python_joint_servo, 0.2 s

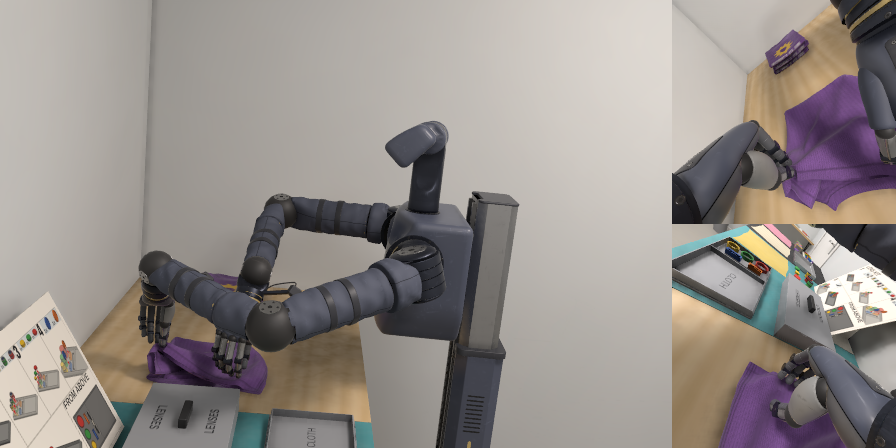R joints 91 12 -106 101 75 -38 20, 427 130 842, 0 0 -100, 22 98 0, 32, tips 15 23 124, 21 70 126, 4 70 126, -13 70 122, -28 72 109. L joints 72 34 -67 75 98 -71 -45, 605 120 887, 0 0 -100, -18 98 0, 0, tips 14 -38 125, 17 -51 126, 3 -48 126, -13 -47 122, -28 -49 109. Torso joints 624. Base. Camera 228 1734 1536, 1 -98 -21, -100 -3 9
right.servo_j([1.589, 0.205, -1.858, 1.768, 1.317, -0.666, 0.344])
right.gripper.move(0.032)
right.move_thumb(0.015, 0.023, 0.124)
right.move_index(0.021, 0.070, 0.126)
right.move_middle(0.004, 0.070, 0.126)
right.move_ring(-0.013, 0.070, 0.122)
right.move_little(-0.028, 0.072, 0.109)
left.servo_j([1.259, 0.592, -1.169, 1.309, 1.708, -1.242, -0.789])
left.gripper.move(0.000)
left.move_thumb(0.014, -0.038, 0.125)
left.move_index(0.017, -0.051, 0.126)
left.move_middle(0.003, -0.048, 0.126)
left.move_ring(-0.013, -0.047, 0.122)
left.move_little(-0.028, -0.049, 0.109)
torso.move(0.624)
base.move(0.000, 0.000, 0.000)

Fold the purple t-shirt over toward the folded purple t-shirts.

right.servo_j([1.567, 0.197, -1.868, 1.761, 1.285, -0.656, 0.359])
right.gripper.move(0.031)
right.move_thumb(0.015, 0.024, 0.124)
right.move_index(0.021, 0.069, 0.126)
right.move_middle(0.004, 0.070, 0.125)
right.move_ring(-0.013, 0.071, 0.122)
left.move_thumb(0.017, -0.063, 0.116)
left.move_index(0.020, -0.037, 0.120)
left.move_middle(0.004, -0.042, 0.122)
left.move_little(-0.027, -0.049, 0.109)
